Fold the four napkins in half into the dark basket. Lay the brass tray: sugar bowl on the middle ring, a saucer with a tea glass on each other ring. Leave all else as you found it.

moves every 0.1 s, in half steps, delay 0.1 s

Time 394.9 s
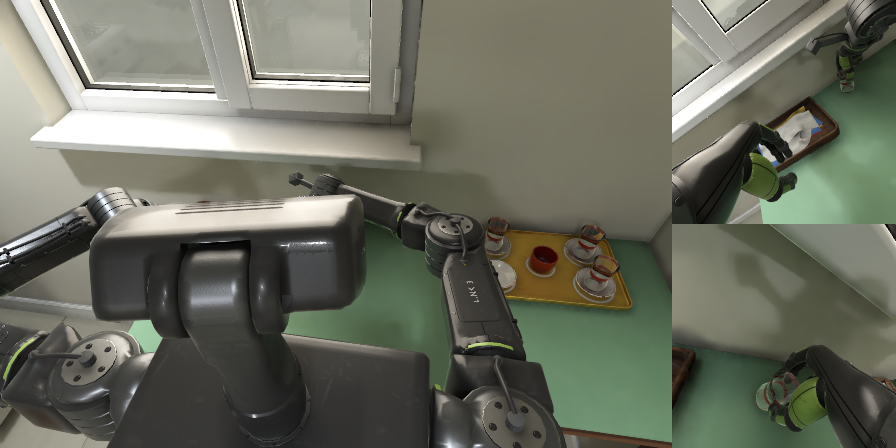C545 R498686437494600504558500581037t515519624i524572625m507571625r490541558l479541553e541626361 L420658398513599500476503403021t515471624i523435626m507435625r490460566l479461560e350614323

R521480479
R529482473
R536486465t501510498i500495499m499495498r500501499
R545490457t501511498i500494499
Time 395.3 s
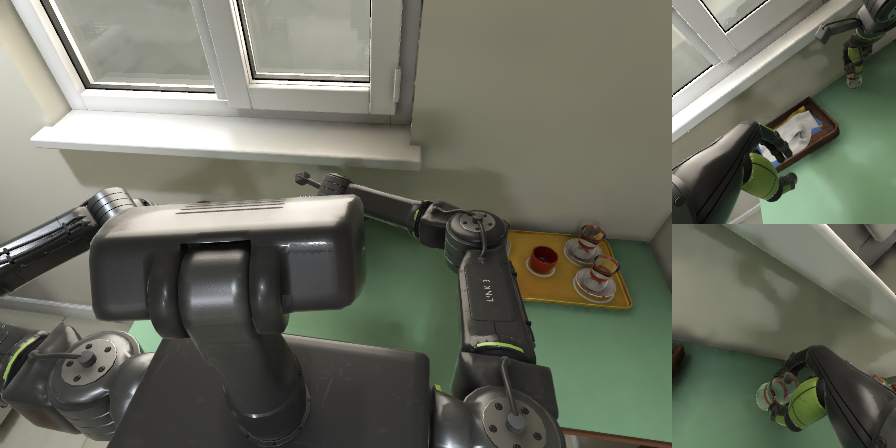C545 R503682432494600504558500581037t515519624i524572625m507571625r490542557l478542551e549624360 L420658398513599500476503403021t515471624i523435626m507435625r490460566l479461560e350614323

R555490453r500501499
R562488453i499494499
R568488456499502502500
R573488460499504502500
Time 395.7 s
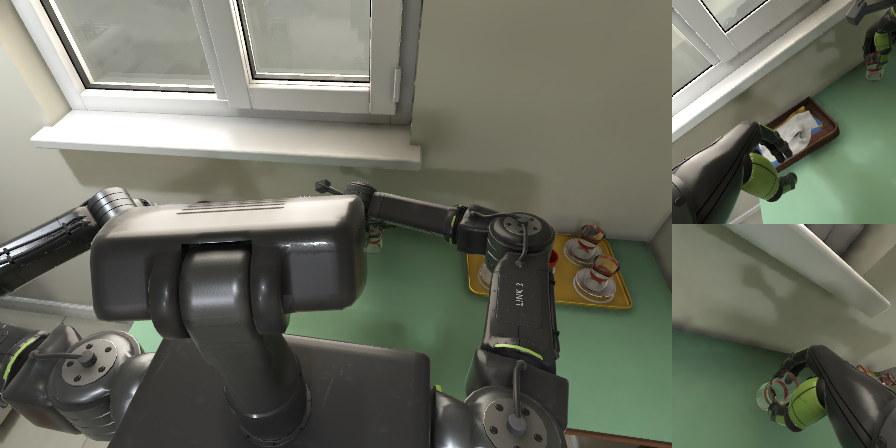C545 R515680422494600505558499581036t515520624i524571625m506571625r490543556l478542551e564622356 L420658398513599500476503403021t515471624i523435626m507435625r490460566l479461560e350614323

R577486461498504499500
R580486464498506499500
R584486465499506502500
R587484467499506502500
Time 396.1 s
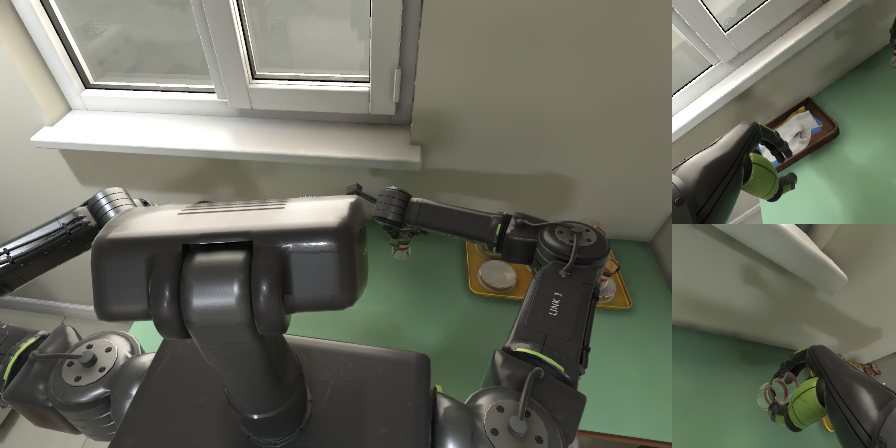C545 R532678414494600505561500579036t515520624i524571625m506571625r490543556l478542551e579620348 L420658398513599500476503403021t515471624i523435626m507435625r490460566l479461560e350614323

R586486469500506500500
R585488470500506500500
R585492470498506499500
R585494473498506499500
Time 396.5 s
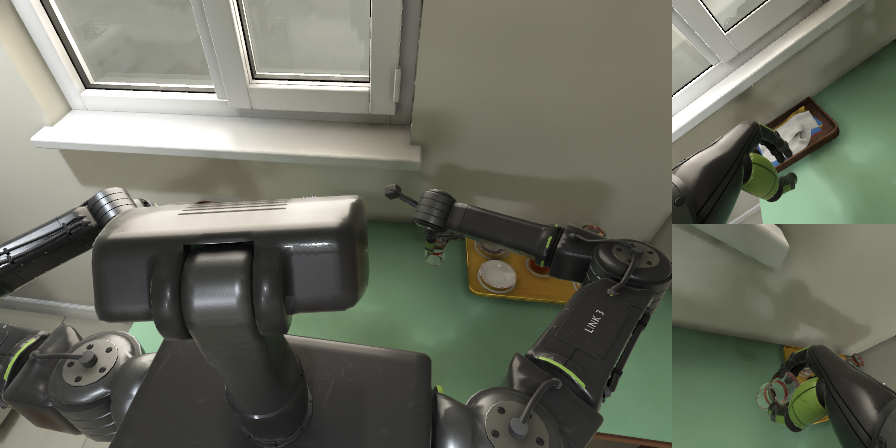C545 R551675408494600505565500576036t515520624i524571625m506571625r490543556l478542551e593618337 L420658398513599500476503403021t515471624i523435626m507435625r490460566l479461560e350614323

R582498476500506500500
R579498479500508500500
R577500482500506500500
R573500487500506500500
